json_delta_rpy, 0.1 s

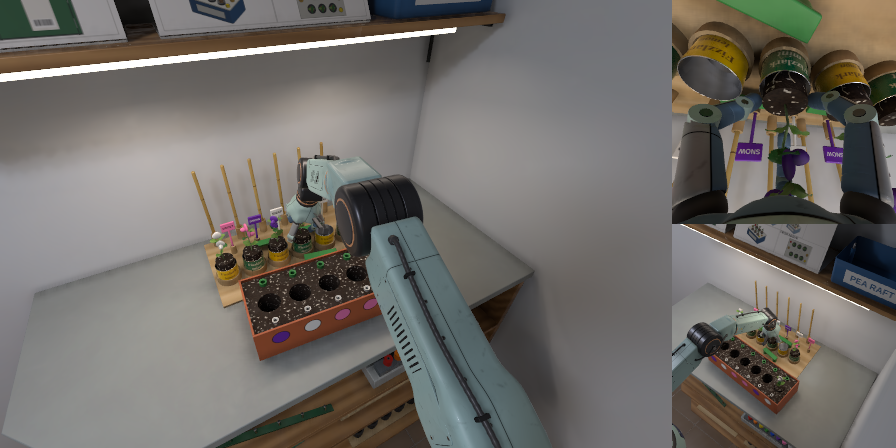R 752 -84 949, 37 8 -92, 29 94 20, 59, tips 0 -37 146, 33 19 147, -32 19 147. Base. Camera 45 169 1574, 68 -37 -63, -48 -88 0

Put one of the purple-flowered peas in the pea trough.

{"arm": {"grip": 0.35, "thumb": {"thumb_x": 0.0, "thumb_y": -6.7, "thumb_z": 0.1}, "index": {"index_x": 4.1, "index_y": 2.7, "index_z": 0.1}, "middle": {"middle_x": -4.1, "middle_y": 2.7, "middle_z": 0.1}}}
